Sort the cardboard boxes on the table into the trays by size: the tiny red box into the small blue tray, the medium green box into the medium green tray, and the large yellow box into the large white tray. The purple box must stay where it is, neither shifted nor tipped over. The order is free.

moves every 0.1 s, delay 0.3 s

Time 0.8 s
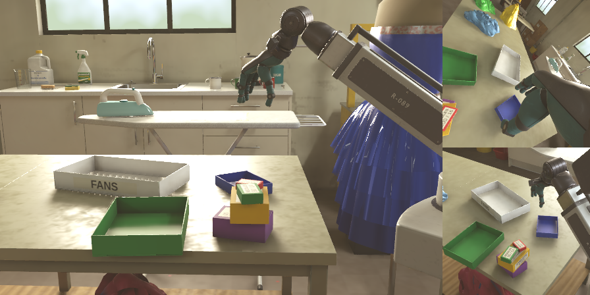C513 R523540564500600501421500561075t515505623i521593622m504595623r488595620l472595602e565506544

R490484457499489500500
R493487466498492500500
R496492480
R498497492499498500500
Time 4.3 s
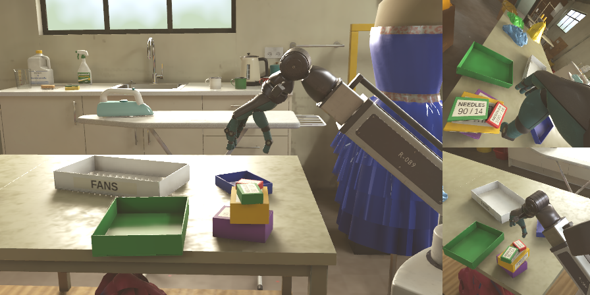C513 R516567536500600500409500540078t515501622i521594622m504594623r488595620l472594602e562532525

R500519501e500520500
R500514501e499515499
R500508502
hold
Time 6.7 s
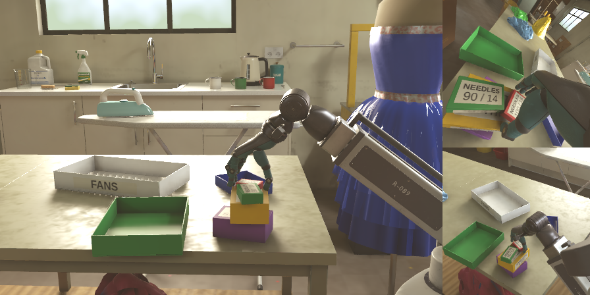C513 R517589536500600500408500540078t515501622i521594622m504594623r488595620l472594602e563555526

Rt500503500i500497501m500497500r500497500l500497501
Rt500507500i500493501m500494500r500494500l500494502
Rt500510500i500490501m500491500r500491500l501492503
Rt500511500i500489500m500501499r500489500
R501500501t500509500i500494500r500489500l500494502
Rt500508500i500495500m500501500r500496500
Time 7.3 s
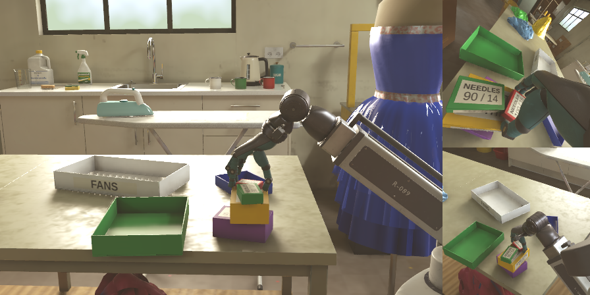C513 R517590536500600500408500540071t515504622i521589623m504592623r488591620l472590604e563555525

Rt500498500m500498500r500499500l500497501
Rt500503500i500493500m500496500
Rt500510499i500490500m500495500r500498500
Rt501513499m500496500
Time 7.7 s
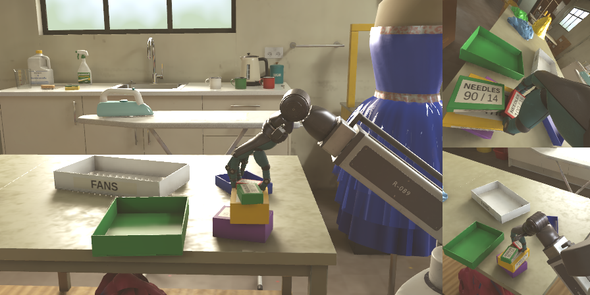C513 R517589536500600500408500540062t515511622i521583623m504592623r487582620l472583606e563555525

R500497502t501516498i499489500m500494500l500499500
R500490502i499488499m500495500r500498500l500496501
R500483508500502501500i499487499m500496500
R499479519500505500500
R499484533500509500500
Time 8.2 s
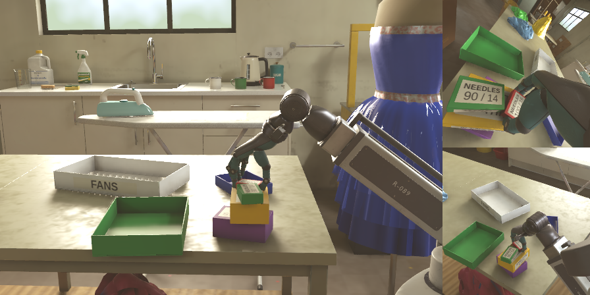C513 R517589536500600500408500540058t515511622i521581623m504586623r487581620l472582606e563554525

R499493546500512500500
R500503553500513500500
R499509556501514500500
R499513555501515500500
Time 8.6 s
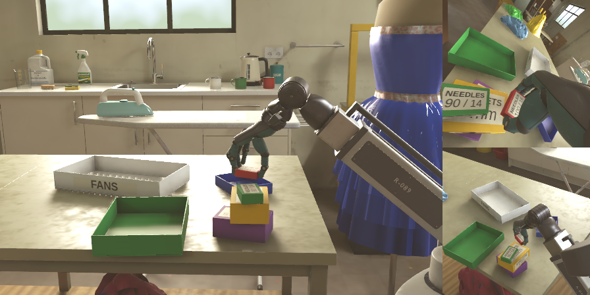C513 R517582543500600499411500546055t515512622i521581623m504583623r487581620l472578607e562548530

R499514555501515500500
R499514555501515500500
R499514555501514500500
R499514555501514500500
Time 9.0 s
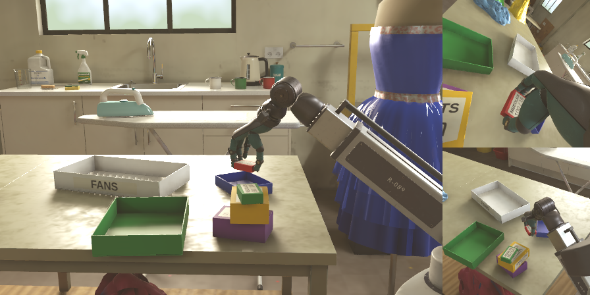C513 R517585565500600499422500562055t515512622i521581623m504583623r487581620l472578607e559550544

R500514555501515500500
R500516553501515500500
R499519552501514500500
R499520544501511500500
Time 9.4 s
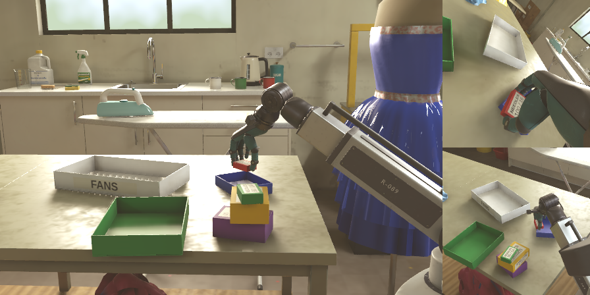C513 R516590587500600499436500577055t515512622i521581623m504583623r487581620l472578607e555554559

R500520532501507500500
R500516518501504501500
R500509507
R500503502
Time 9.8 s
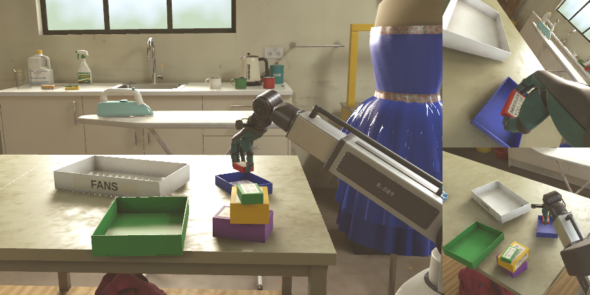C513 R516597607500600500452501588055t515512622i521581623m504583623r487581620l472578607e551559573

hold
hold
R500512500
R500523500
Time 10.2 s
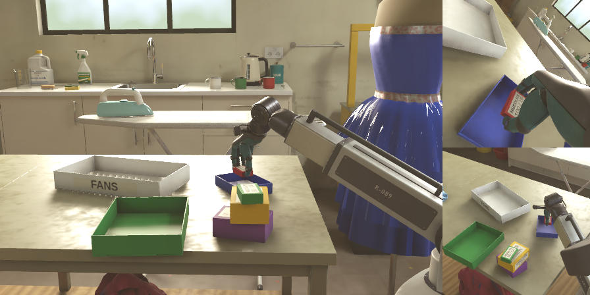C513 R516602612499600500455499589055t515512622i521581623m504583623r487581620l472578607e550563576

R500526501
R500522501
R501515501
R501510501499500499500
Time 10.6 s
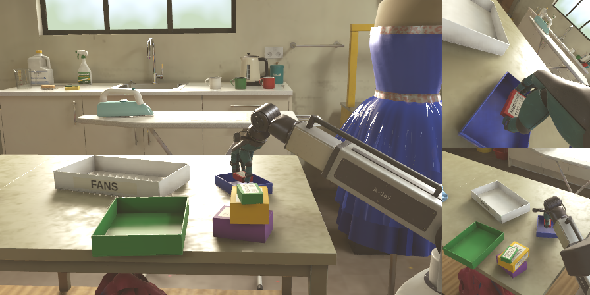C513 R516608612500600501455499589055t515512622i521581623m504583623r487581620l472578607e551567575

R500505501
hold
Rt500513498m500499500r501497499
hold
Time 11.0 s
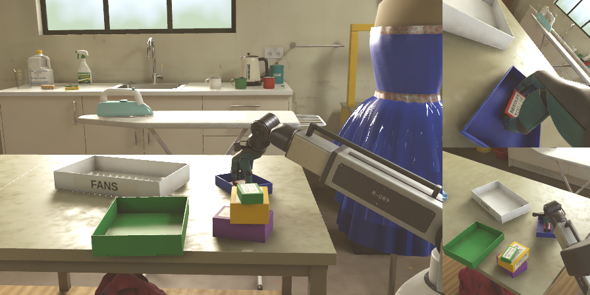C513 R516613612500600500455500589055t515512622i521581623m504583623r487581620l472578607e551573575

Rt500510499i500490500r500498500
R500502501t500503500i500497500r500499500
Rt500499500i500501500m500501500r500500501
Rr500501500l500501500
Rt500499500m500502500r500501500l500502500
Rt500499500i500501500r500501500
Rt500496500i500502500m500504500r500503500l500504499
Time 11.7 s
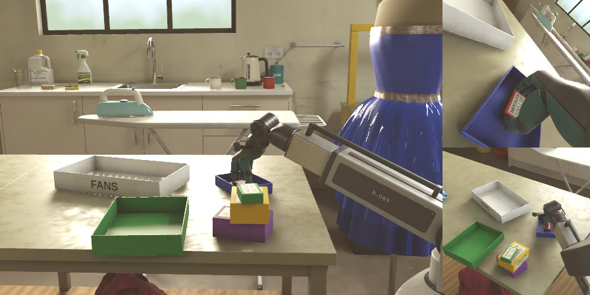C513 R516613612500600499455501589058t515511622i521583623m504584623r487583620l472578607e550573576

Rt500492500i500507500m500508500r500507500l500508498
R501501501t500487499i500510499m500513500r500510500l500511497
R501494501t500486499i500508499m500513500r500509500
R500485499t500489498i500504499m500511499l500507497
R500472493500497500500t500499500m500501500
R500465485500493500500t500504501m500496500
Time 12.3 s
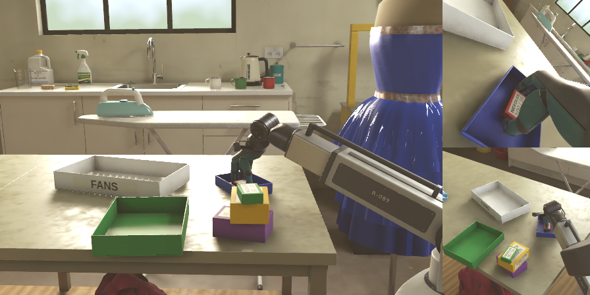C513 R516613612500600500455501589070t515505622i521590623m504591623r487589620l472587605e550573576

R500465472500487501500m500494500
R500470460500483500500m500496500
R501477452500481500500
R501482450499480500500
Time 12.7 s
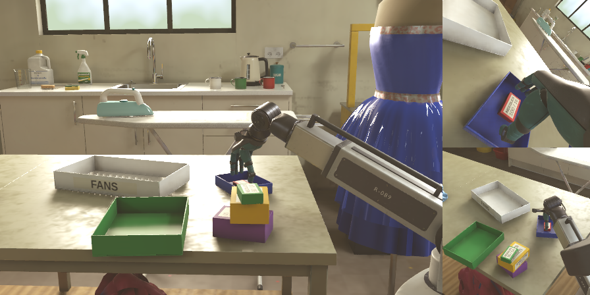C513 R516603609500600500451500587083t515498621i521594622m504598623r487595620l472593603e551564574

R501485449499480500500
R500485448499480500500
R500485447499480500500
R501486448499480500500
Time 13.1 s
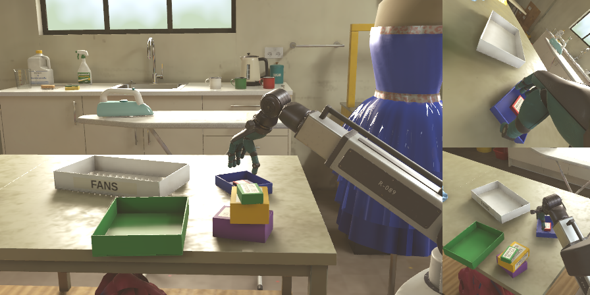C513 R516593590500600501430499571079t515501622i521594622m504594623r487595620l472594603e556556562

R501486448499480500500
R500486448499480499500
R500486448499480499500
R500486449499480500500
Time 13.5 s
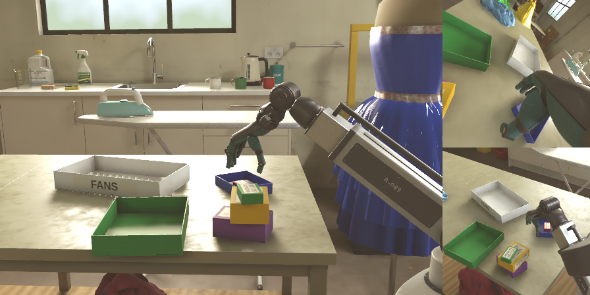C513 R516587568500600501413499549079t515501622i521594622m504594623r487595620l472594603e560552549

R501486449498480500500
R501486448498480500500
R500488448499481500500
R500492450499482500500
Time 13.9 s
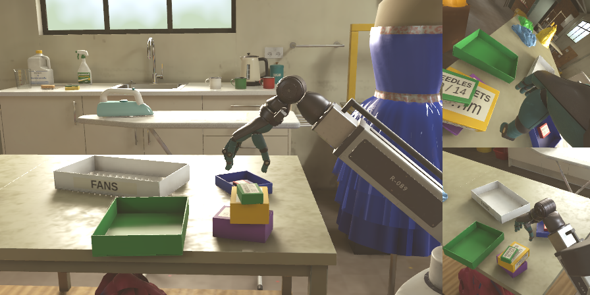C513 R516581546500600502403500523079t515501622i521594622m504594623r487595620l472594603e562547537

R500499460499487500500
R500506472498493500500
R500507486498497499500
hold
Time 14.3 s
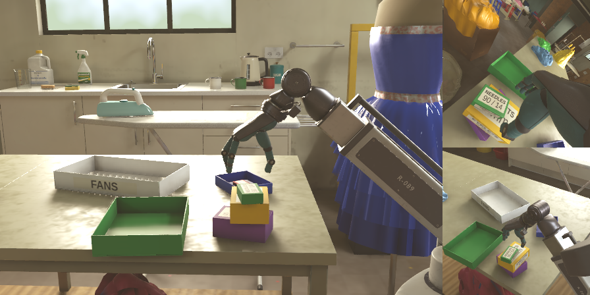C513 R516576524500600502400500496079t515501622i521594622m504594623r487595620l472594603e562543525

hold
hold
R500510503t500503500i500495501m500496500r500498500l500497501
R500519504500501501500t500504500m500495500r500497500
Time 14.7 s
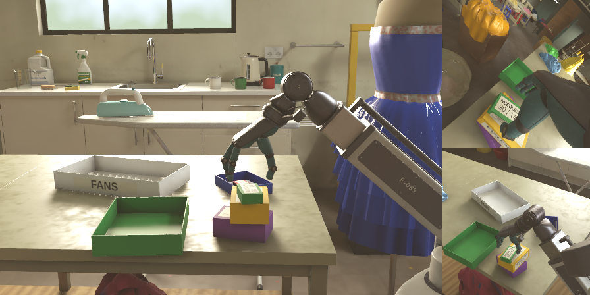C513 R516578516501600500401501489079t515501622i521594622m504594623r487595620l472594603e561545521

R500522504t500504500l500497501
R500519502t500501500i500497501m500499500r500496500
R500514501t500505500i500496501m500499500
R500510501t500501500i499500500r500499500l500502499
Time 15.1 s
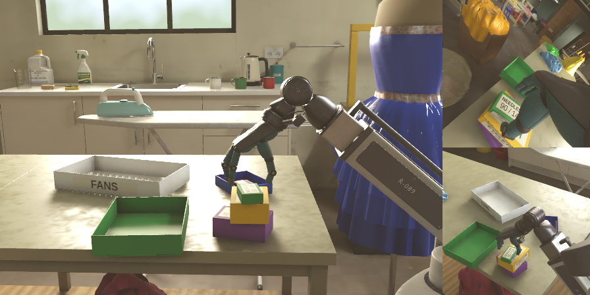C513 R516582517500600500401500489073t515503622i521591622m504591623r487593620l472591603e562548521

Rt500501500i500499500m500499500r500499500l500500501
Ri500502500
hold
hold
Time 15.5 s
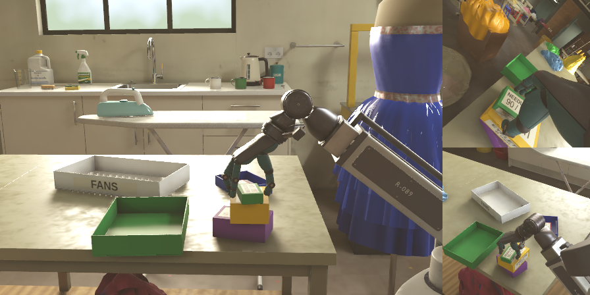C513 R516588517500600500401500490067t515507622i521587623m504590623r487590620l472590604e563554521

Rt500502500i500498500m500498500
Rt500505500i500494500m500495500r500496500l500497501
Rt500508500i500491500m500491500r500493500l500493502
Rt500511500i500490500m500489500r500490500l500491503
Ri500489500m500489500r500490500l500491502
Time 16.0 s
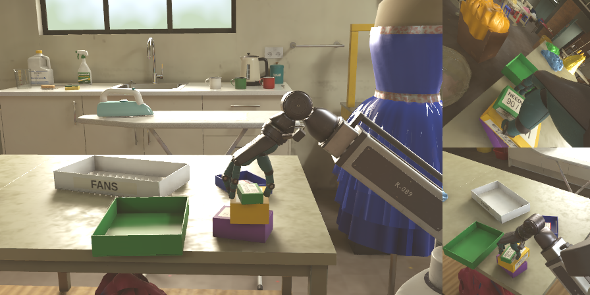C513 R516589517500600500401500490068t515506622i521588623m504589623r487589620l472590604e563554521

Rt500506500i500495500m500495500r500489500l501492502
Rt500495500i500499500m500501500r500495500l501497501
Rt500503499i500498500m500500499l500496501
Rt501511497i500494499m500497499r500497499
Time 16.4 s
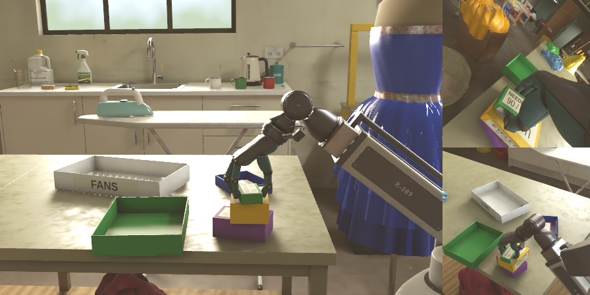C513 R516589517500600500401500490048t515515622i521578623m504578623r487580620l472581606e563554521

Rt501516497i500491499m500495499r500496499
R500499501t501514498
R500493502t500516497i500486498m500492499l500496500
R497485502500501500500t500517497l500495500
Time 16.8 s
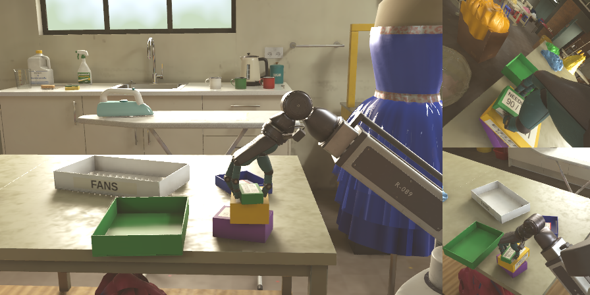C513 R516589517500600500401500490047t515514622i521576623m504577622r487576620l472576608e563554521

R486480501499506500500
R474481499499512500500t500518496m500495499
R462489499500516500500
R455500499500519500500
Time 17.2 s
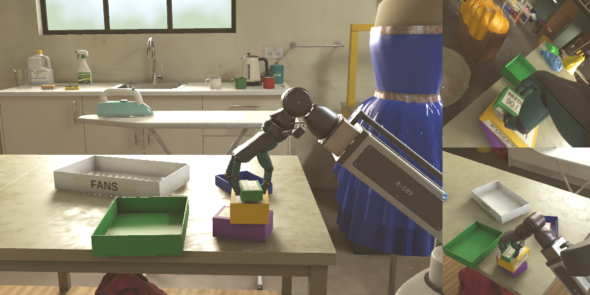C513 R516586517500600500400500490045t516515622i521575623m504574622r487574619l472572608e562552521

R452507499500520500500
R452511498500520500500
R453512498500520501500
R453513499500520501500
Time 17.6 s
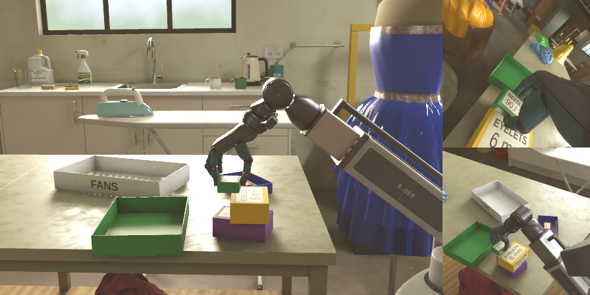C513 R501581517500600500401500512045t516515622i522575623m504574623r487574619l472570608e549546516

R452514499500520501500
R452515499501520501500
R454516498501521501500
R457518499500520501500
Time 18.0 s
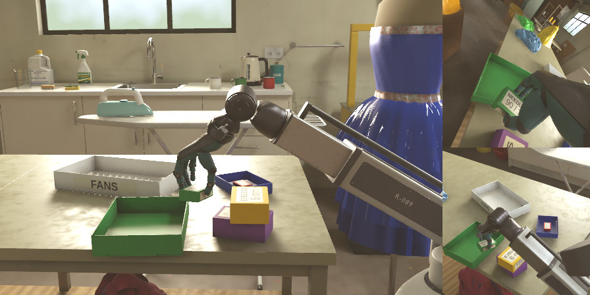C513 R482586516500600499408501540045t516515622i522575623m504574623r487574619l472570608e529549509

R466520499500515501500
R477520501500509500500
R489513501500504500500
R496504501t499518496i499488499m501494499l501499500
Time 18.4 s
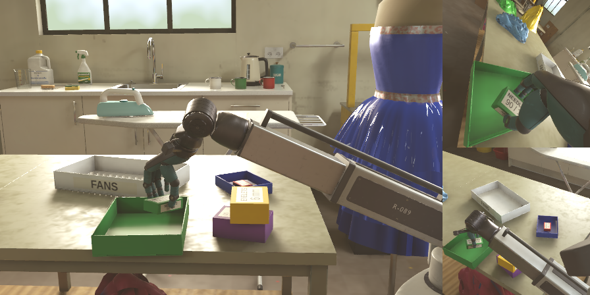C513 R462592515500600500423500564045t516515622i522575623m504574623r487574619l472570608e508553502

hold
hold
R500510501
R500521501
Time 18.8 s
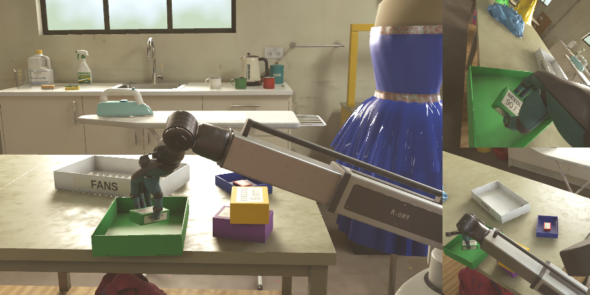C513 R456598515500600500429500571045t516515622i521575623m504574623r487574619l472570608e501558500

R501528501
R501528501
R500523501
R500517501
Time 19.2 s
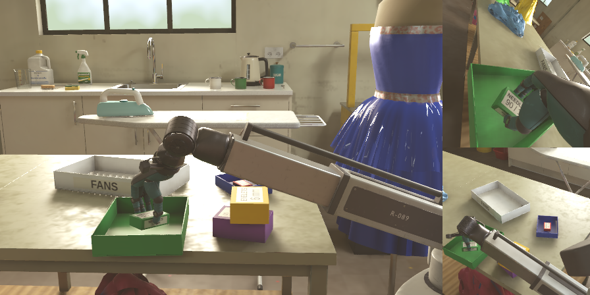C513 R456602515500600500429500571045t515515622i521575623m504575623r487574619l473569608e501561500

R500511501
R500510502
R500510502
Rt501518496
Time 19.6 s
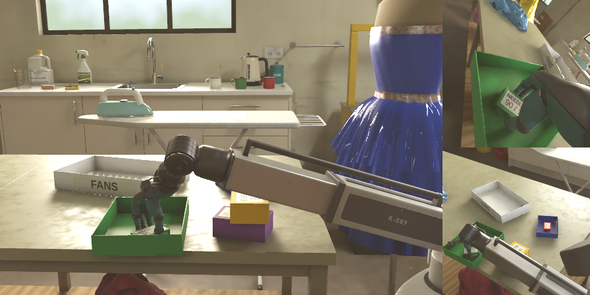C513 R456611515499600500429500570044t515515622i521574623m504574623r487574619l473569608e502570500

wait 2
R500509501t500509498i500494499m500497499r500499500
Rt499500500i500501500m499500500r500501500
Rt500499500m500501500l500501500
Rt500499500r500501500l500501500
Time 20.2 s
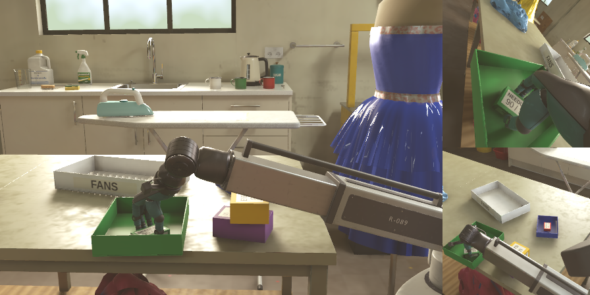C513 R456612515500600500429499570044t515515622i521574623m505574623r487574619l473569608e502570500

Ri500501500m501501500r500501500
R501503502t500499500i500501500m500502500r500502500l501500500
Rt500495500i500505500m500506500r500505500l501502500
R501502501t500491500i500510500m500512500r500510500l499511499
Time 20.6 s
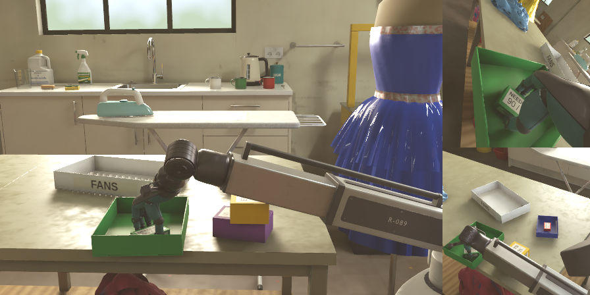C513 R456613515500600500429500570048t515513622i521576623m504576623r487575619l473572608e502571500

R500495501t499487499i500512499m500516500r500512500l499514497
R501485501t499483499i500511499m499520500r500513500l499515496
R502470502500499501500t500487499i500510498r500511500l499514495
R506461502500497501500t500491500i500510498m500509500r500512500l500509497
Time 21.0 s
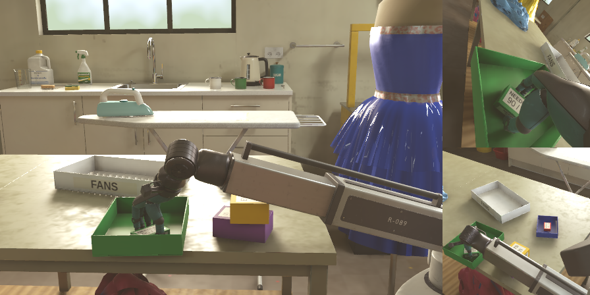C513 R456613515500600500429500570054t516512622i521581623m505580622r487580619l474575607e502571500

R520459504500492500500t500493501i500510497m500506500l499510496
R535463507500486500500i500509497m500506500r501510500l500507496
R546470510500483500500l499507496
R551477511500482500500
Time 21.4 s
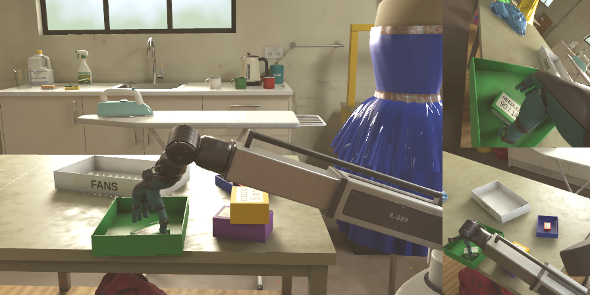C513 R457603515499600500428499569087t515495621i521595622m504599623r487595620l472593603e503563500

R554483510500481500500r500502500
R555485510500481499500
R555486511500482499500
R555486511499482499500
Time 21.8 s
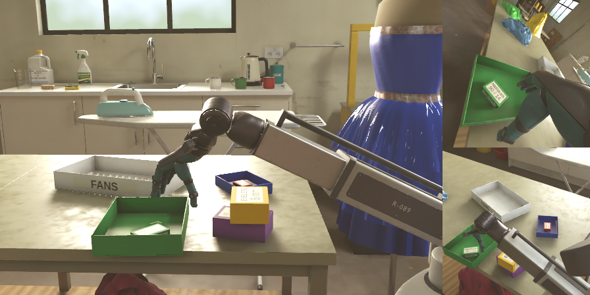C513 R474590518499600500414499551093t515490622i521603619m504605623r488605620l472601599e522552507

R555489511499482499500
R552492510500483499500
R542500509500487499500
R529507506499492499500
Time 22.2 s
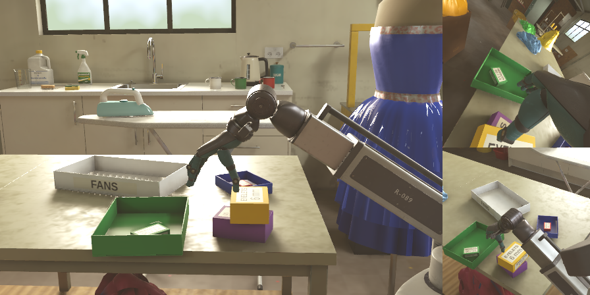C513 R497584521499600500404499527093t515490622i521604619m504605623r488606619l471602598e546549516

R515507504
R505502503500499499500
R500500502
hold
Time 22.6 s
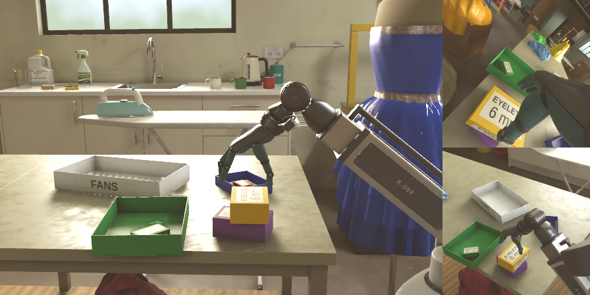C513 R515584524499600500400499508093t515490622i521604619m504605623r488606619l471602598e563550523

R500502501
R500511502
R499520502
R499523502499501499500
